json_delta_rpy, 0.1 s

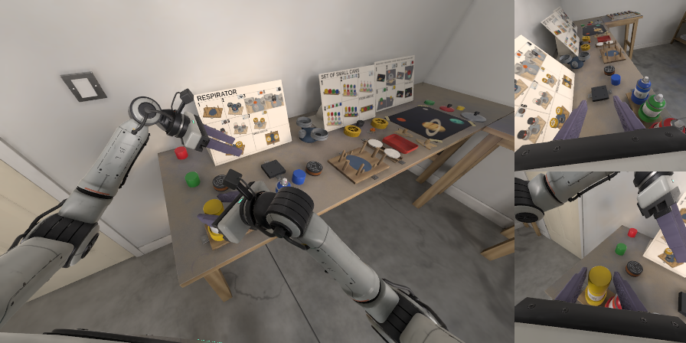R 395 152 139, 36 70 -62, 89 -46 1, 64. L 609 134 187, 39 -69 -61, -87 -50 0, 63. Base. Head 6 45. Camera 151 8 532, 71 7 -71, 10 -99 0

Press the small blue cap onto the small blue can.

{}
